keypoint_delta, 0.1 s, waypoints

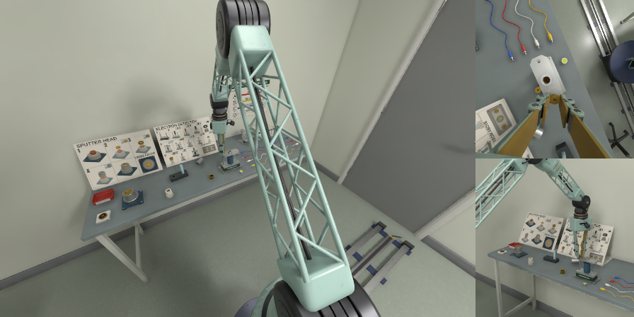R -104 612 885, 0 100 0, -5 0 -100, 25. Base. Camera 776, 0 61 80, 100 0 0

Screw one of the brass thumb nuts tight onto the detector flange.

R502499500506501472495500524 B500499500
